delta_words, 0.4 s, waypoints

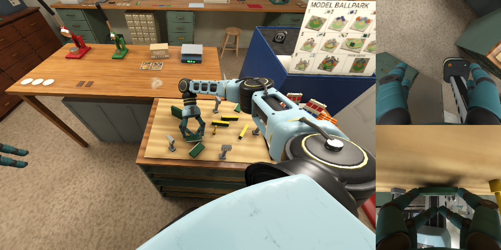R 28 535 351, 12 61 -78, 99 0 15, 68, tips 18 -42 131, 19 42 131, -19 8 126, -19 -8 125. L -479 333 112, 0 100 0, 85 0 53, 112, tips 19 66 131, 19 -66 131, -19 -66 131, -19 66 131. Base. Head -32 53. Camera 581, 0 80 60, 100 0 0

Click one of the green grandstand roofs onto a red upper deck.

R left 1 up 38 tipaway 15 ccw 8 tipleft 3 close 15t500515499i500475497m500500499r500500499 L right 0 B500500500 E500500
